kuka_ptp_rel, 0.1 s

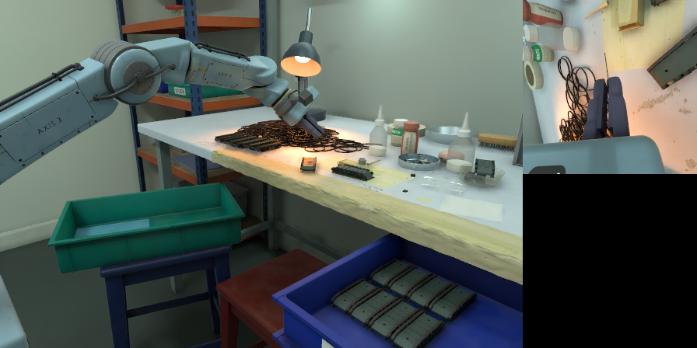R joints 3 58 11 44 -72 64 -81, 843 -98 819, 49 -54 -69, -85 -10 -52, 3. Torso joints 285. Base. Camera 146 -683 1016, 63 71 -32, 75 -67 -2

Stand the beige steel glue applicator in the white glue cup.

PTP_REL {A1 1.71, A2 -0.25, A3 2.33, A4 0.03, A5 -0.07, A6 -2.03, A7 4.85}
GRIP(0.0)
